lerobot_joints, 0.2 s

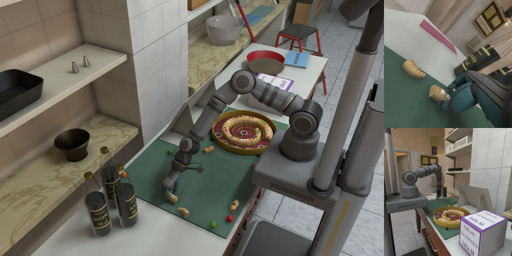R joints -2 64 37 93 27 5 -87, 448 337 35, 2 7 -100, 29 95 8, 9, tips 13 24 104, 13 53 105, 6 37 56. Torso joints 580. Base. Camera -60 1059 1045, 39 -69 -61, -87 -49 0
{"j1.pos": -1.5, "j2.pos": 64.1, "j3.pos": 36.9, "j4.pos": 93.2, "j5.pos": 27.5, "j6.pos": 5.3, "j7.pos": -87.2, "grip.pos": 11, "thumb_x.pos": 12.9, "thumb_y.pos": 23.5, "thumb_z.pos": 104.0, "index_x.pos": 12.9, "index_y.pos": 52.9, "index_z.pos": 104.9, "middle_x.pos": 5.7, "middle_y.pos": 36.7, "middle_z.pos": 56.0, "t1.pos": 580.4, "forward.pos": 0.0, "left.pos": 0.0, "turn_left.pos": 0.0}

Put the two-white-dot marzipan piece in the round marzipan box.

{"j1.pos": -0.3, "j2.pos": 57.7, "j3.pos": 36.8, "j4.pos": 97.5, "j5.pos": 29.6, "j6.pos": 5.2, "j7.pos": -83.7, "grip.pos": 0, "thumb_x.pos": 14.0, "thumb_y.pos": 35.5, "thumb_z.pos": 100.2, "index_x.pos": 14.9, "index_y.pos": 41.2, "index_z.pos": 101.0, "middle_x.pos": 5.7, "middle_y.pos": 36.7, "middle_z.pos": 54.9, "t1.pos": 580.4, "forward.pos": 0.0, "left.pos": -0.2, "turn_left.pos": 0.0}
